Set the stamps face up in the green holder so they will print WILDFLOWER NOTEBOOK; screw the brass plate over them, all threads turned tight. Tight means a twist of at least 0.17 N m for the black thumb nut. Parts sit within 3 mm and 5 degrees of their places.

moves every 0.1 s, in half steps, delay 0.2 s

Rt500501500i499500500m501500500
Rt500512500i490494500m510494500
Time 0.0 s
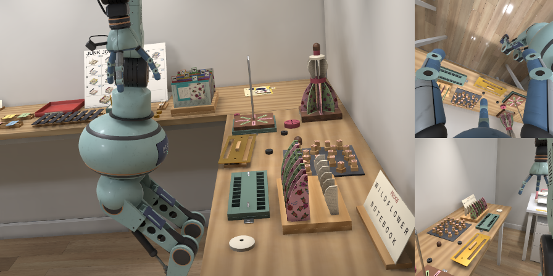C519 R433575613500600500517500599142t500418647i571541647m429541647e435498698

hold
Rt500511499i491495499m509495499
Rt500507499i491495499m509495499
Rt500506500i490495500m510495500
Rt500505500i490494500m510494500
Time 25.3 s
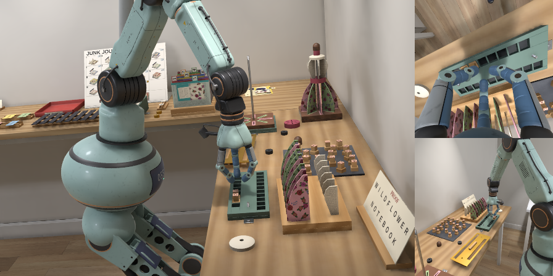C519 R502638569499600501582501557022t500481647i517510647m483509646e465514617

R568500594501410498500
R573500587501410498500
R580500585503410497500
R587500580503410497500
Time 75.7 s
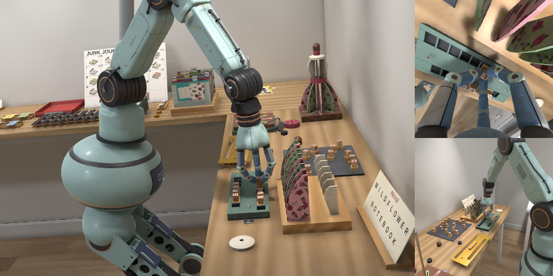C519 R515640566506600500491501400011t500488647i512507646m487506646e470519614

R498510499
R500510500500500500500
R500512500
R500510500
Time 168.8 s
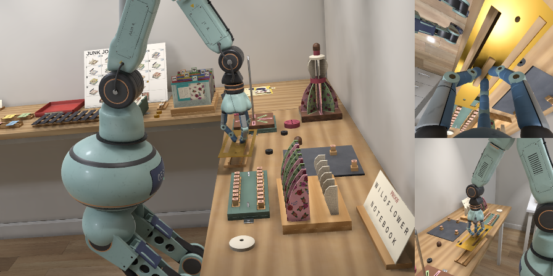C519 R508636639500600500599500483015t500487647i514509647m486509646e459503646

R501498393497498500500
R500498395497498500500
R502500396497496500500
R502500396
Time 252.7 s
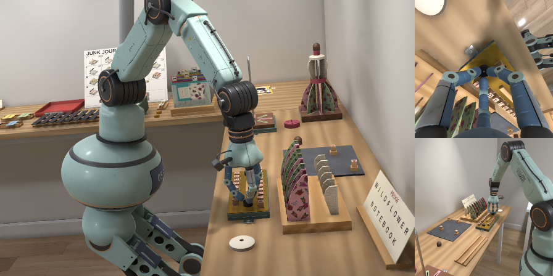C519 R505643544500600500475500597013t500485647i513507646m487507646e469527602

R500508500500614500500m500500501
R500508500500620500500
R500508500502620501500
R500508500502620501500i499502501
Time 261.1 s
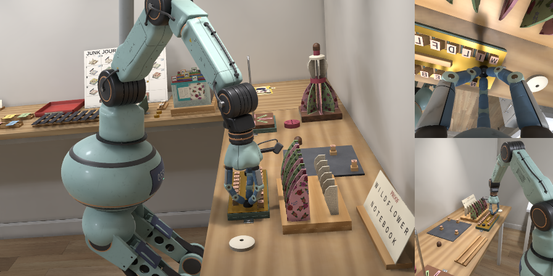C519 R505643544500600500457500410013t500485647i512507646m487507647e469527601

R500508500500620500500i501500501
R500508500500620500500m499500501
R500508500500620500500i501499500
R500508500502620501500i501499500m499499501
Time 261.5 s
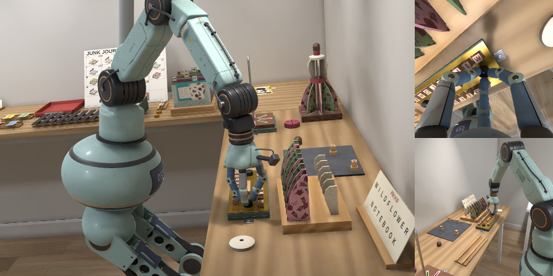C519 R505644544500600500403500475014t500485647i511510647m487508646e469527601

R500508500502612501500i502498500
R500508500500572500500
R501508498500528500500
Ri501498501m498498502
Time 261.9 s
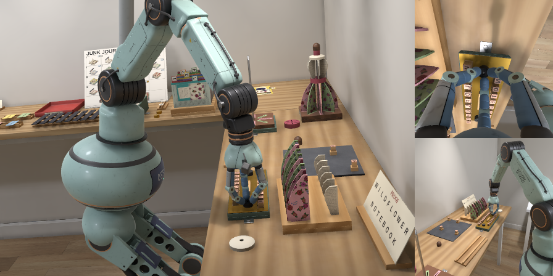C519 R505644544500600500418500557013t500485647i512509646m488508646e469527601

hold
Rm497497502
R501500498i501497500m497497501
R501494498499492502500
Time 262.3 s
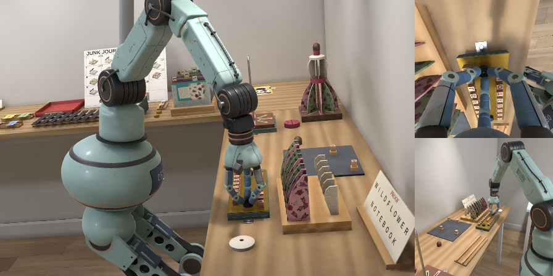C519 R505643544500600500425500566013t500485647i513508647m489509647e469527601

R501494498500452500500m497497501
R500496500498410499500i499501500m500501500
R498498499498388499500m501502499
R500500500500382500500
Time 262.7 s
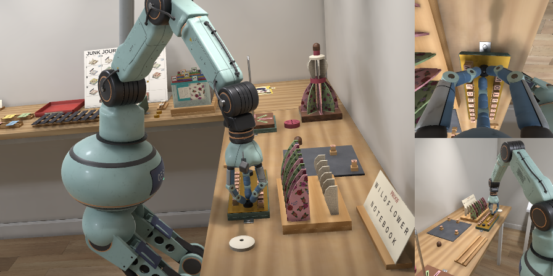C519 R505643544500600500411500546014t500485647i514506647m485505648e469527601

R500500500500382500500m501501499
R500500500500382500500
R500500500500382500500i500500499
R500500500501382498500
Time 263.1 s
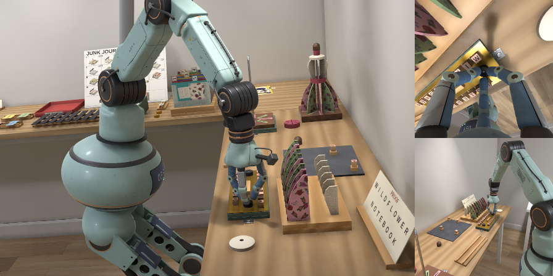C519 R505642544500600500407500462013t500485647i513507647m487507647e469527602

R500500500501382498500
R500500500500384500500
R500500500500382500500
R500500500500382500500
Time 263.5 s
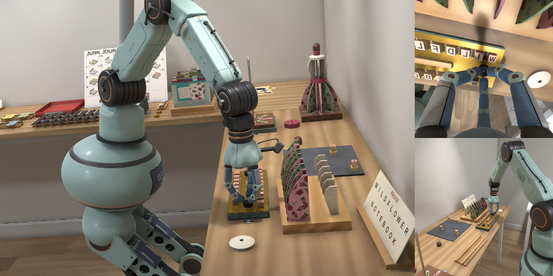C519 R505642544500600500470500405013t500485647i513507646m487507647e469527602

R500500500500380500500
R500500500500382500500
R500500500500384500500
R500500500501382498500
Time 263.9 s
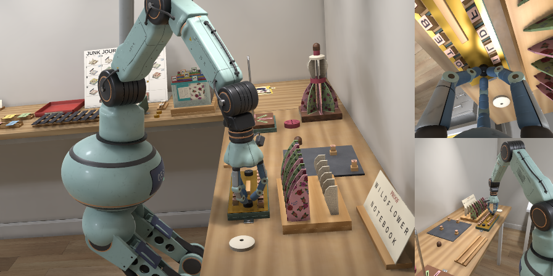C519 R505642544500600500545500411013t500485647i513507646m487507647e469527602

R500500500501382498500
R500500500500382500500
R500500500498382499500
R500500500498382499500
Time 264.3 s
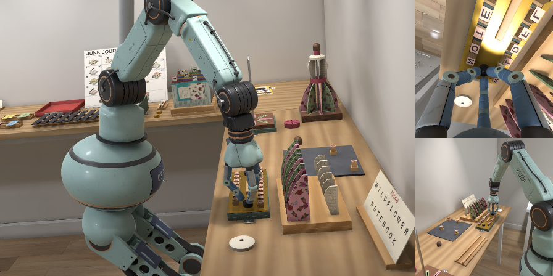C519 R505642544500600500597500477013t500485647i513507646m487507647e469527602

R500500500500384500500
R500500500500382500500
R500500500500382500500
R500500500500382500500
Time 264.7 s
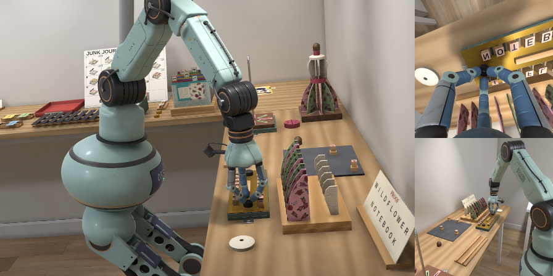C519 R505642544500600500580500560013t500485647i513507646m487507647e469527602

R500500500500384500500
R500502500498392499500
R500508500498432499500
R500516500500480500500
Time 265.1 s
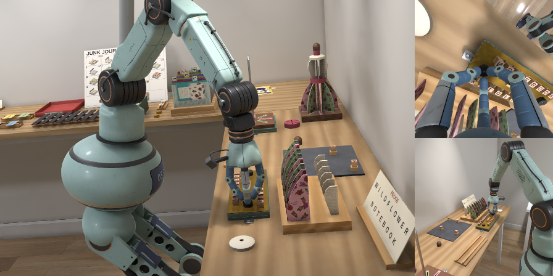C519 R505642544500600500505500600013t500485647i513507646m487507647e469527602

R499516502500532500500
R499516502500568500500i500500501
R500516500502582501500
R500516500502586501500
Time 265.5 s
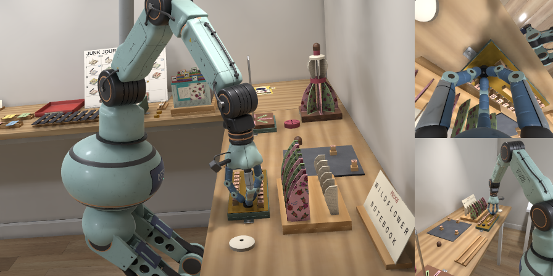C519 R505644544500600500491501600013t500485647i513506646m488508646e469527601

R500516500502588501500i499503502
R500516500500590500500
R498516499500586500500m498498502
R500516500502586501500i498505502
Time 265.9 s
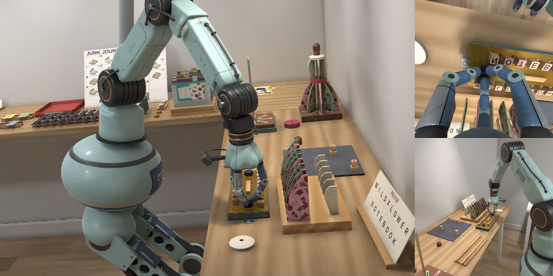C519 R505644544500600500545500589013t500485647i514504646m488509646e469527601

R500516500502588501500
R500518500502588501500i498507502
R498518499502588501500
R498518499502590501500i498508502m495495502
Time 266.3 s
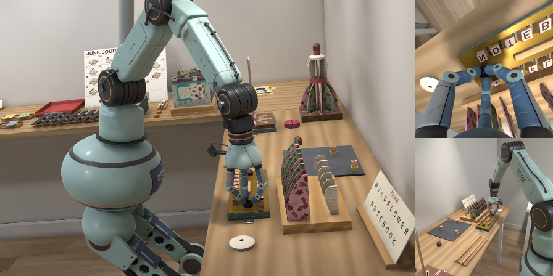C519 R505644544500600500592500539013t500485647i514502646m490511646e469527601

R498518499500588503500i497509501m495494501
R498518499500582503500m494494501
R498518499500552500500i497510501
R498518499500522500500i496511501m493493501
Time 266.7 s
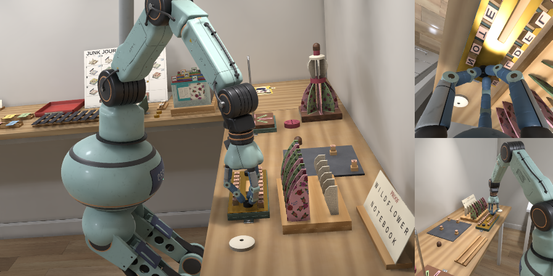C519 R506644544500600500597500477012t500486646i514504647m491511646e469527601

Rt500498501m494493501
R500518500i496510501m494493501
R500514500t500490502i503508500m492500500
R500504500t500488503i506505500m492501500
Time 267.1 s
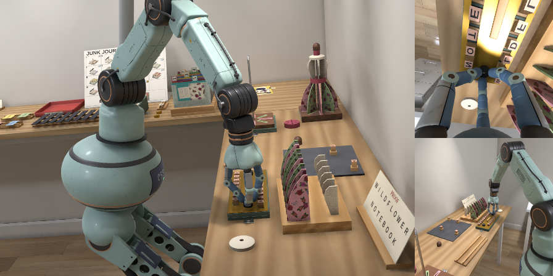C519 R505644544500600500593500462015t500487645i511513647m484504647e469527601

R500494500500498500500t500487503i507504500m496505500
R501490498500472500500i508503501m502506500
R498494499500446500500i507502501
R498498499501434498500i506500501m504503499
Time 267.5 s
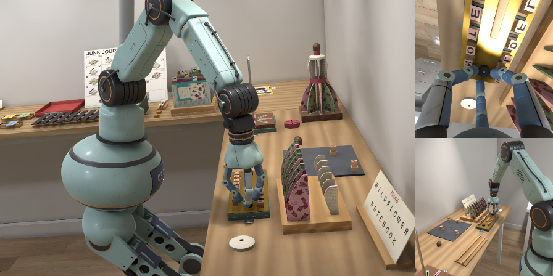C519 R505643544500600500594500466027t500479647i513516646m477506647e469527601

R498500499501434498500t500501500i502496500
R501506498500458500500t500504499i499494499
R500512500
R500514500
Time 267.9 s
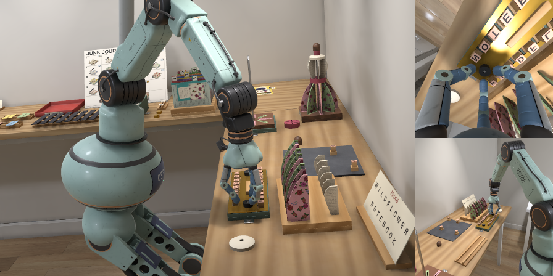C519 R505643544500600500599500511031t500476647i520515647m482510647e469527601

R500514500500500500500i499498500
hold
hold
hold
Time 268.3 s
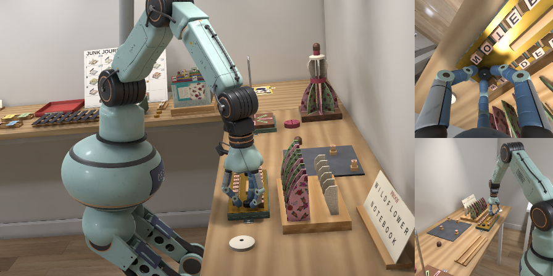C519 R505646544500600500599500513026t500479647i518511646m482510647e470528600

Rt500505500i500499500m504498500
Ri501500500
Rt500505500m504498500
Rt500500499
Rt500512494i485491493m514492492
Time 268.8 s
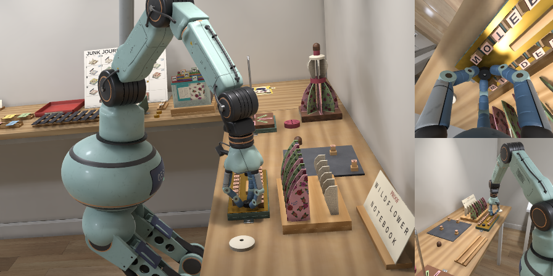C519 R505646544500600500599500513023t500482647i519511647m484509647e470528600

R500502500t500521489i474485484m525485483
Rt500520490i476486485m523486484
Rt500521488i474484482m526485481
R503500500500506500500
R503500500500514500500
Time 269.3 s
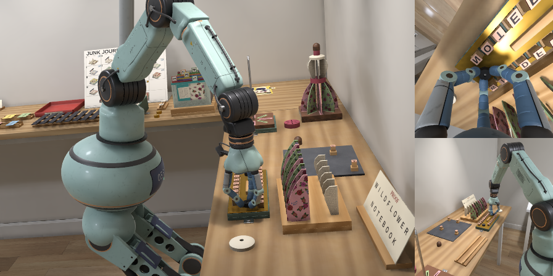C519 R505646544500600500599500513018t500484646i517510646m486507646e470529600

R503500500500522500500t500522487i472483481m526485481
R503500500500530500500t500525485i469482477m529483477
R504500498500536500500t500528482i465482473m531481473
R504500498498536499500t500529481i464482472m532479471
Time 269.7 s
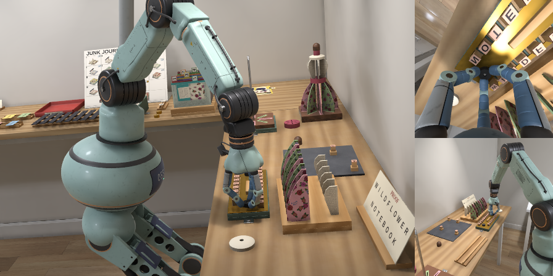C519 R505646543500600500600500504018t500484646i518509646m487508645e470529600

R503500500498528499500i463484472m530478472
Ri461485472m529477473
R504498501500504500500
Ri460487471m528476473
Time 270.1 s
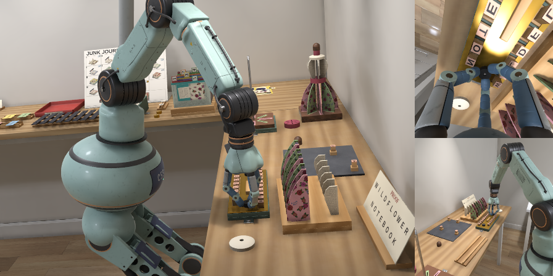C519 R505646543500600500598500480017t500484646i520505646m490510645e470529600

hold
Ri460488471m527475473
hold
hold
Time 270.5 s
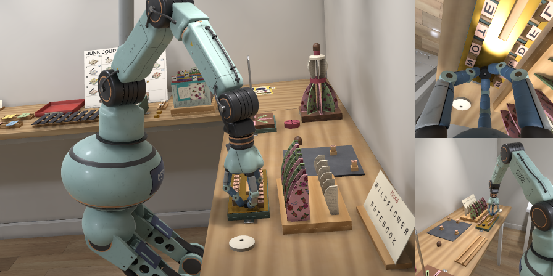C519 R505646543500600500598500479017t500484646i519506646m490510645e470529600

hold
Rt501529481i460488471m527475473
hold
hold
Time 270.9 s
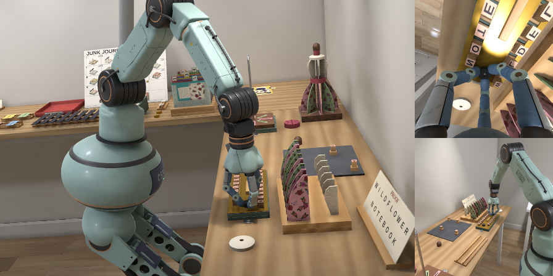C519 R505646543500600500598500479017t500484646i519506646m489509645e470529600

hold
Rt501529481i460488471m527474473
hold
R503500500t501519490i475489485m518483485
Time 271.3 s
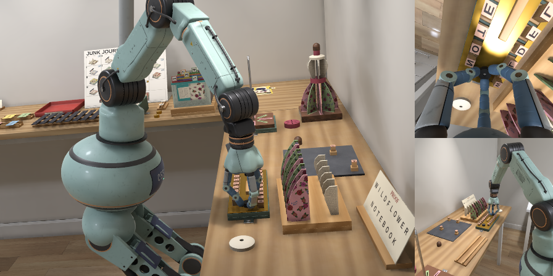C519 R505646543500600500598500479017t500484646i518507646m489508645e470529600

R500498500t500503498i496498498m504498498
R499498502t500498500i502500500m500502500
Ri502500500
Ri501500500
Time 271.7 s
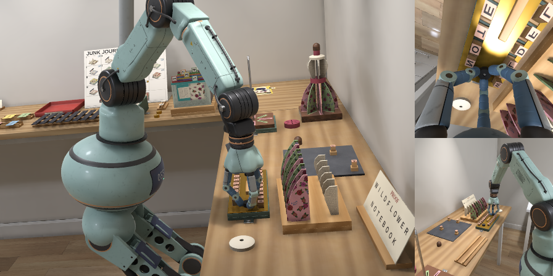C519 R505646544500600500598500479018t500483646i518508646m487508646e470529600

R499498502
R499494502
R500490500
R500488500500486500500m502499499
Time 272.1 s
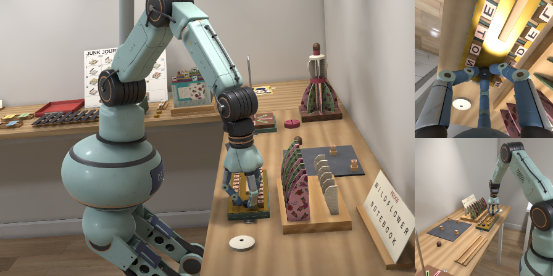C519 R505646544500600500598500479023t500481646i520509646m486510646e469528600

R500488500500450500500i498499500
R502494501500434500500t500499500i498500500m498501500
R501504498500458500500i498501500m496501500
R501512498t500498500m496501501
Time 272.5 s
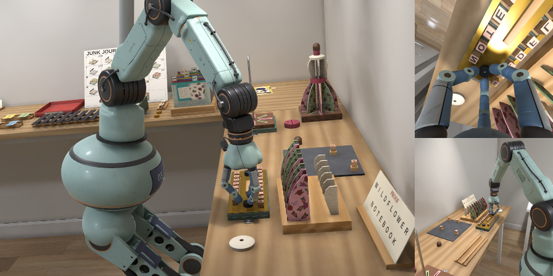C519 R505643544500600500600500502021t500481646i520508646m487509645e469527601

R500514500t500499501
R500510500i500501501m498500501
R500506500
Ri499501500
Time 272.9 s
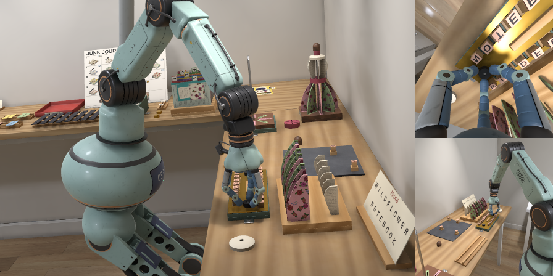C519 R505645544500600500599500513024t500480646i519509646m484510646e469528601

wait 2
Rt500506500m504498500
hold
Rt500506500m504498500
Rt500504498i494497498m504497498
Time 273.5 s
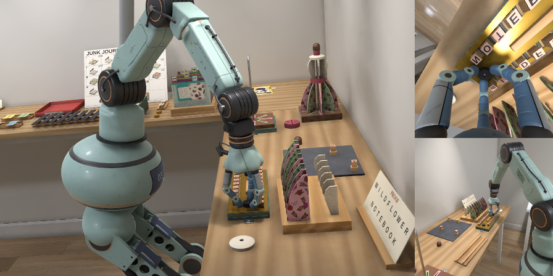C519 R505646544500600500599500513023t500482647i519510647m484509647e470528600

Rt500516491i479488489m519489488
Rt500526483i467481476m531482475
Rt500530479i463480470m535480469
Rt500529480m535481470
R503498500500504500500t500528481m534482472
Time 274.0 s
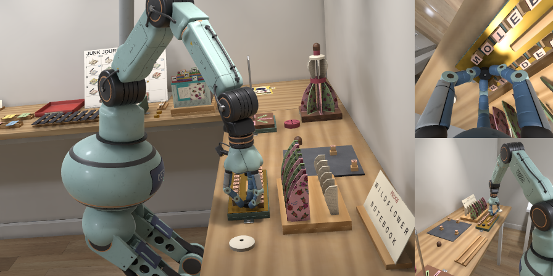C519 R505646544500600500599500513018t500485646i517509646m486507646e470528600

R506498499500512500500
R506498499500522500500
R506498499498530499500
R506500499498534499500
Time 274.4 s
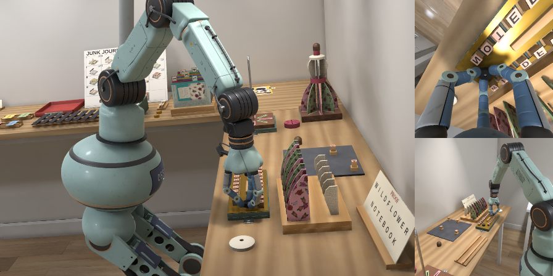C519 R505646544500600500600500509017t500485646i518508646m487507645e470529600

R504500501500536500500i461485471m532481473
R504498501500532500500
Ri459488471m529480474
hold
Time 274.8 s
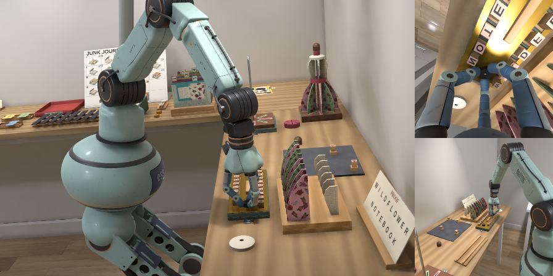C519 R505646543500600500599500486017t500485646i520504646m489509645e470529600

Ri458489471m528478474
hold
Rt501529481i458490470
hold
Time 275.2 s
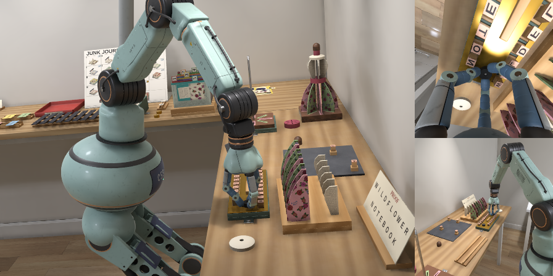C519 R505646543500600500598500480017t500485646i520504646m490509645e470529600

hold
Rt501529481i458490470
hold
hold
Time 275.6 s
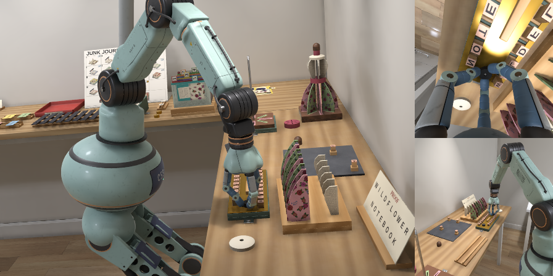C519 R505646543500600500598500480017t500485646i520505646m489508645e470529600

hold
Rt501529481i458490470m529479474
Rt501529481
Rt501529481m529479474
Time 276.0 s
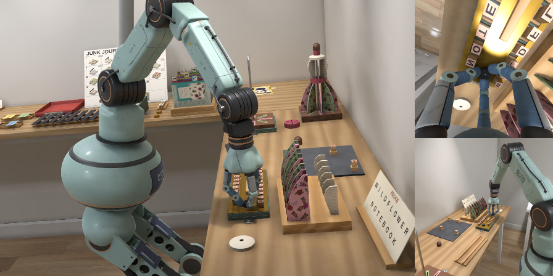C519 R505646543500600500598500480017t500485646i519506646m488508645e470529600

Rt501529481
Rt501529481
Rt502529481
Rt502528481m531481473
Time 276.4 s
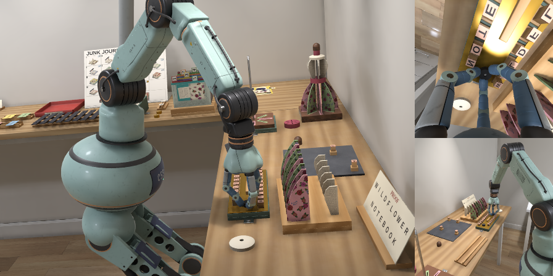C519 R505646544500600500598500480017t500485646i518508646m487506645e470529600

Rt502528482m532483474
Rt501522487i469486479m526487482
R504498498t500508496i488496495m510496495
R502498501t500499500i501500500m500501500
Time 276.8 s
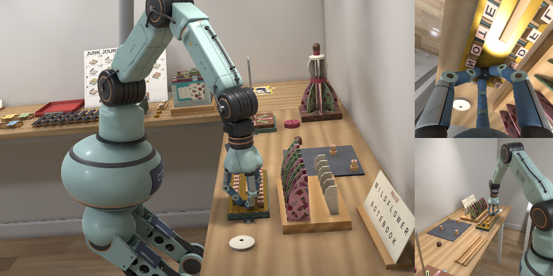C519 R505646544500600500598500480017t500485646i517509646m486504645e470529600

Rt500498500i502501500m498502500
R500498500500502500500
R500498500
R500496500i500501500
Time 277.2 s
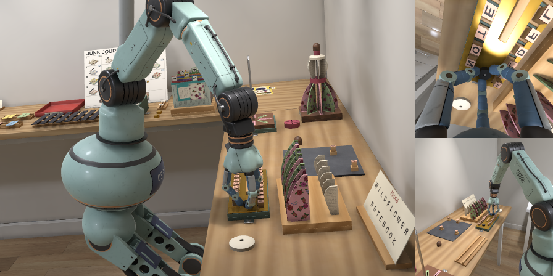C519 R505646544500600500598500479020t500483646i518509646m484505646e470528600

R500492500m501500500
R500488500500494500500
R500488500500462500500i499500500
R502490501500434500500t500499500i498499500m499502500
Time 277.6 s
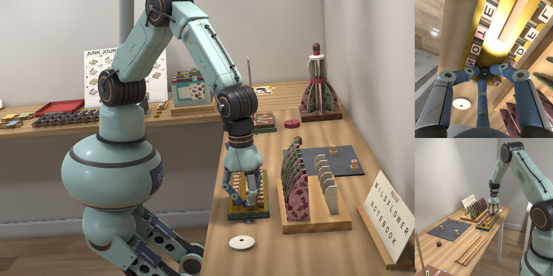C519 R505645544500600500598500479023t500482646i520510646m483506645e469528601

R502500501500448500500t500498500m499503500
R501510498i499500500m498503501
R500514497m499503501
R500512500500500500500t500499500
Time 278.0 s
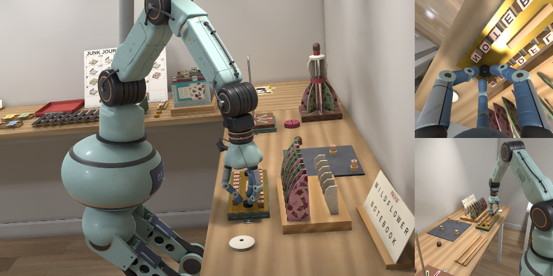C519 R505643544500600500599500512022t500481646i518510646m483507645e469527601

R499508502
hold
hold
hold
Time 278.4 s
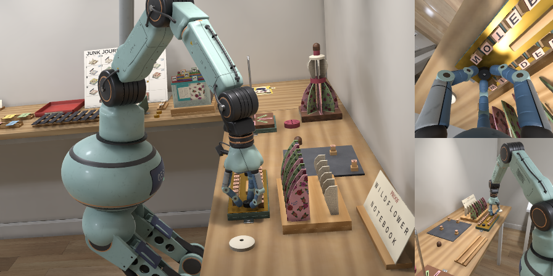C519 R505646544500600500599500513025t500480646i518511646m483510646e470528600

Rt500504500m504498500
hold
hold
Rt500504498i494496497m506496497
Rt500515492i479488488m520488487
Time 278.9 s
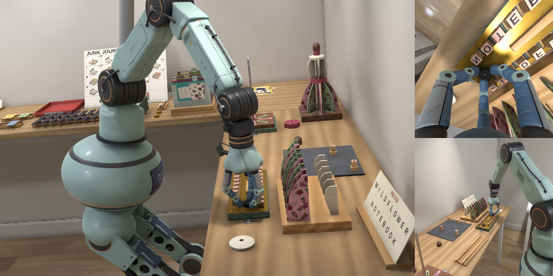C519 R505646544500600500599500513022t500482646i519511647m484509647e470528600

Rt500525485i467481476m532482475
Rt500528482i465480472m535480470
R501500498m534481471
R501500498500506500500
R503498500500514500500i466479473m534482472
R504500498500522500500
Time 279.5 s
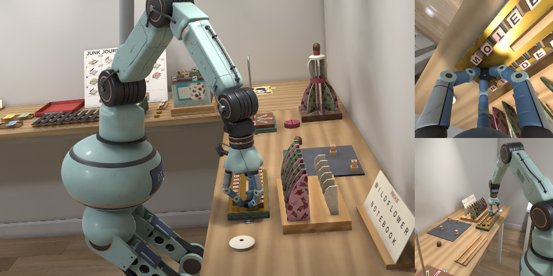C519 R505646544500600500599500513017t500484645i516510645m486507645e470529600

R504500498500530500500t500524485i469482477m531483476
R504498498500534500500t500527482i465482472m533481472
R504500498498536499500m532480472
R503500500498528499500i463485472m530479473
